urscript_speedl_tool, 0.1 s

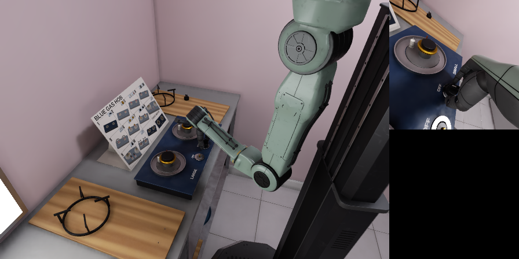R 58 776 922, 1 100 1, 45 -2 89, 26, tips 19 25 148, 20 87 150, 8 52 89, -13 48 79. Base. Camera 865, 1 61 80, 100 -1 0

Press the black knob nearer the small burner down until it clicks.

speedl(in_tool([-0.001, 0.002, -0.103, 0.00, 0.00, 0.00]), a=5)
rq_move(198)
set_thumb([0.000, 0.000, 0.000])
set_index([0.000, 0.000, 0.000])
set_middle([0.000, 0.000, 0.000])
set_ring([0.000, 0.000, 0.000])
set_base([0.000, 0.000, 0.00])
